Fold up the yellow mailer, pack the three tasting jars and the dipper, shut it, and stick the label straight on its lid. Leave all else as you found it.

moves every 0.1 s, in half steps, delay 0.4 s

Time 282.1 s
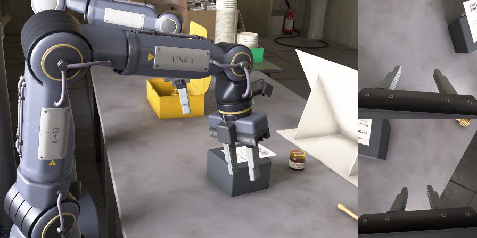C520 R542602449521598498578482440039e461532421 L513599542523597496495497400073e425530547

R639518493481426489500 L626506462498534486500
R632518494483430488500 L626506462497534488500
R587510496489454490500 L620506464497532488500
R530502499 L609504468497528488500
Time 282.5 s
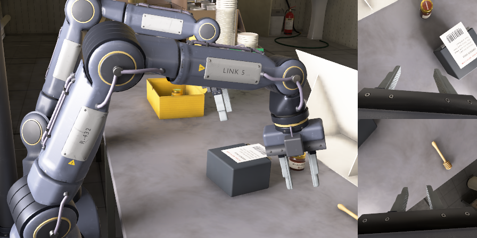C520 R571606448529596499595471489039e481540428 L540600534529595489471497404073e448536541

L575500477497520490500
L536500487
L505498497
hold
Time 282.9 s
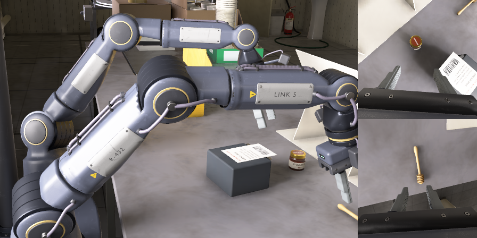C520 R593609447534594502589467530039e495551430 L566602526532593480450499414073e471552538

hold
hold
hold
R499496503
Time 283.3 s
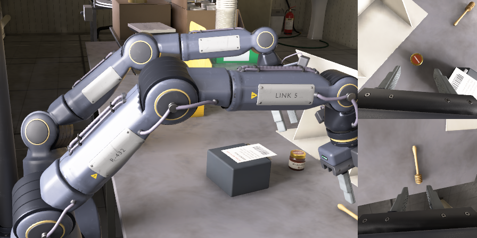C520 R593609447535594502589466530039e495551430 L573602524534591477444500417073e475557538

hold
hold
hold
R512522503496498511500 L506528495500502500500
R529544504493496523500 L514560489
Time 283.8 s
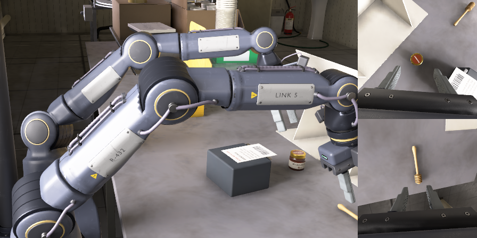C520 R593609447535594502589466530039e495551430 L573602524534591477444500417073e475556538

R536568505492494526500 L523584484
R528578502494496516500 L527586482
R518572500 L524576482
R511554499 L517556485
R504528500 L507528492
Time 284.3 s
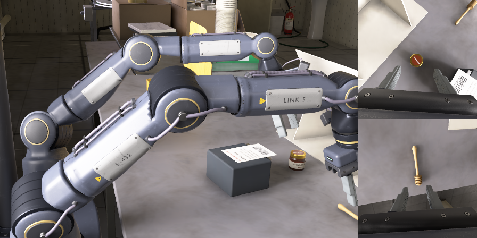C520 R597614448525597500592476532039e506564435 L576610523533591477443500418073e478560537

R498510501500500500500
hold
L498498501
R497500499500500500471 L498498501500500500460
